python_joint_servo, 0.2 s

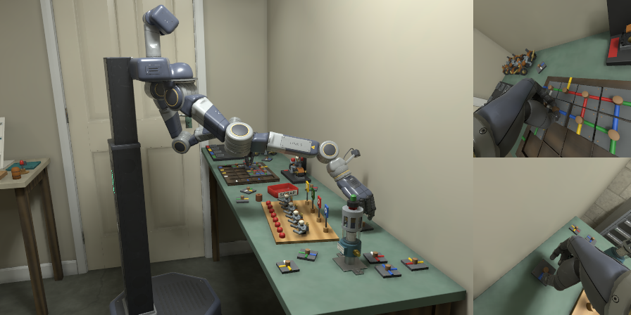R joints 59 65 -69 31 30 -49 71, 553 -683 52, 23 3 -97, 14 -99 0, 19, tips 15 24 124, 15 71 125, 6 44 74, -10 40 66, -21 39 60. L joints 8 26 -50 89 -18 -96 71, 499 98 44, 0 3 -100, -82 -57 -2, 3, tips 15 -33 124, 16 -57 125, 6 -45 65, -10 -42 58, -22 -41 52. Torso joints 611. Base. Camera -291 -1614 566, 38 89 -25, 92 -39 -2
right.servo_j([1.023, 1.136, -1.204, 0.547, 0.529, -0.860, 1.242])
right.gripper.move(0.019)
right.move_thumb(0.015, 0.024, 0.124)
right.move_index(0.015, 0.071, 0.125)
right.move_middle(0.006, 0.044, 0.074)
right.move_ring(-0.010, 0.040, 0.066)
right.move_little(-0.021, 0.039, 0.060)
left.servo_j([0.145, 0.447, -0.869, 1.546, -0.309, -1.677, 1.242])
left.gripper.move(0.003)
left.move_thumb(0.015, -0.033, 0.124)
left.move_index(0.016, -0.057, 0.125)
left.move_middle(0.006, -0.045, 0.065)
left.move_ring(-0.010, -0.042, 0.058)
left.move_little(-0.022, -0.041, 0.052)
torso.move(0.611)
base.move(0.000, 0.000, 0.000)

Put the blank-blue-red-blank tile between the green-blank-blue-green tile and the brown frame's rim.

right.servo_j([0.999, 1.117, -1.200, 0.497, 0.519, -0.815, 1.246])
right.gripper.move(0.012)
right.move_thumb(0.015, 0.028, 0.124)
right.move_index(0.015, 0.067, 0.125)
right.move_middle(0.006, 0.044, 0.073)
right.move_ring(-0.010, 0.040, 0.065)
right.move_little(-0.021, 0.039, 0.059)
left.servo_j([0.116, 0.467, -0.870, 1.505, -0.303, -1.703, 1.245])
left.gripper.move(0.000)
left.move_thumb(0.016, -0.041, 0.122)
left.move_index(0.017, -0.050, 0.123)
left.move_ring(-0.011, -0.042, 0.058)
left.move_little(-0.021, -0.041, 0.052)
